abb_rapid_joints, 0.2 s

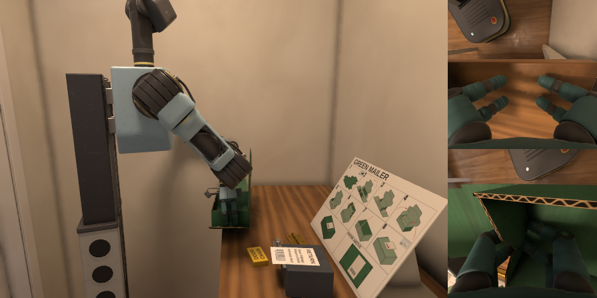R joints 43 1 -88 77 41 -104 10, 327 -5 801, -3 -38 -92, 35 86 -37, 0, tips 18 -3 127, 19 12 128, -19 3 124, -19 -11 127. L joints 49 55 -77 69 88 -65 -103, 458 362 791, -8 -19 -98, 37 91 -21, 41, tips 19 29 113, 19 -28 113, -19 -29 113, -19 29 113. Torso joints 780. Base. Camera 19 -887 1260, 30 94 -19, 95 -31 -1
T_ROB_R: MoveAbsJ [42.7,0.5,-87.5,77.2,40.6,-104.4,9.8], vmax, fine, tool0;
T_ROB_R: g_MoveTo 0.0;
T_ROB_R: Set_thumb [18.2,-2.8,126.5];
T_ROB_R: Set_index [18.6,12.4,128.3];
T_ROB_R: Set_middle [-18.6,3.2,124.0];
T_ROB_R: Set_ring [-18.6,-10.9,127.3];
T_ROB_L: MoveAbsJ [49.1,54.7,-77.0,68.5,88.4,-64.6,-103.4], vmax, fine, tool0;
T_ROB_L: g_MoveTo 40.6;
T_ROB_L: Set_thumb [18.6,28.5,112.7];
T_ROB_L: Set_index [18.6,-28.3,113.1];
T_ROB_L: Set_middle [-18.6,-28.8,113.1];
T_ROB_L: Set_ring [-18.6,28.8,113.2];
Set_torso [780.3];
Set_base [0.0,0.0,0.0];

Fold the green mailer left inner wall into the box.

T_ROB_R: MoveAbsJ [42.5,-0.2,-88.4,75.8,39.8,-104.0,10.3], vmax, fine, tool0;
T_ROB_R: Set_thumb [18.5,11.9,116.9];
T_ROB_R: Set_index [18.6,19.0,132.8];
T_ROB_R: Set_middle [-18.6,-3.7,120.3];
T_ROB_R: Set_ring [-18.6,2.8,120.5];
T_ROB_L: MoveAbsJ [48.6,54.6,-76.5,68.5,90.3,-65.0,-104.4], vmax, fine, tool0;
T_ROB_L: g_MoveTo 40.8;
T_ROB_L: Set_thumb [18.6,27.9,111.7];
T_ROB_L: Set_index [18.6,-27.9,112.1];
T_ROB_L: Set_middle [-18.6,-27.9,112.1];
T_ROB_L: Set_ring [-18.6,27.9,112.2];
Set_base [-0.1,0.0,0.0];
